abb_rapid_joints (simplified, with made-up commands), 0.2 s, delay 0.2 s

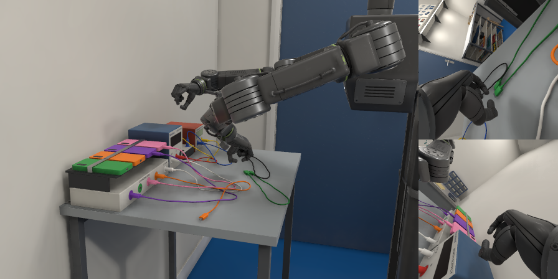R joints 64 35 -66 58 142 -49 -92, 665 -123 1029, 33 54 -77, 17 77 61, 7, tips 15 26 90, 15 53 92, 6 36 62, -9 34 55, -18 33 50. L joints 68 19 -97 81 116 -52 -109, 433 -66 867, 19 -35 -92, 82 57 -4, 6, tips 15 -26 90, 15 -53 92, 5 -36 62, -8 -34 55, -18 -33 50. Torso joints 783. Base. Camera 178 1184 1255, 27 -93 -24, -96 -28 1
T_ROB_R: MoveAbsJ [64.4,35.4,-65.8,58.4,142.2,-48.7,-92.1], v10, fine, tool0;
T_ROB_R: g_MoveTo 6.5;
T_ROB_R: Set_thumb [14.7,25.6,90.4];
T_ROB_R: Set_index [14.7,53.0,91.8];
T_ROB_R: Set_middle [5.6,36.4,62.3];
T_ROB_R: Set_ring [-8.5,34.1,55.2];
T_ROB_R: Set_little [-18.3,33.2,49.6];
T_ROB_L: MoveAbsJ [67.7,18.8,-97.3,80.6,116.3,-52.0,-109.1], v10, fine, tool0;
T_ROB_L: g_MoveTo 5.7;
T_ROB_L: Set_thumb [15.0,-26.4,90.0];
T_ROB_L: Set_index [14.7,-53.2,91.6];
T_ROB_L: Set_middle [5.4,-36.1,61.9];
T_ROB_L: Set_ring [-8.0,-33.9,55.5];
T_ROB_L: Set_little [-18.3,-33.0,50.1];
Set_torso [783.3];
Set_base [0.0,0.0,0.0];

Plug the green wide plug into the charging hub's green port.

T_ROB_R: MoveAbsJ [64.4,35.4,-65.7,58.4,142.2,-48.7,-92.1], v10, fine, tool0;
T_ROB_R: g_MoveTo 6.6;
T_ROB_R: Set_thumb [14.4,25.8,90.9];
T_ROB_R: Set_index [14.5,53.6,92.1];
T_ROB_R: Set_middle [5.6,36.5,62.0];
T_ROB_R: Set_ring [-8.5,34.1,55.3];
T_ROB_R: Set_little [-18.2,33.2,49.3];
T_ROB_L: MoveAbsJ [65.9,16.7,-97.4,79.6,115.4,-52.5,-113.3], v50, fine, tool0;
T_ROB_L: g_MoveTo 5.8;
T_ROB_L: Set_thumb [15.5,-26.2,90.5];
T_ROB_L: Set_index [14.6,-52.8,91.4];
T_ROB_L: Set_middle [5.4,-36.3,61.5];
T_ROB_L: Set_ring [-8.0,-33.9,55.6];
T_ROB_L: Set_little [-18.2,-33.0,50.2];
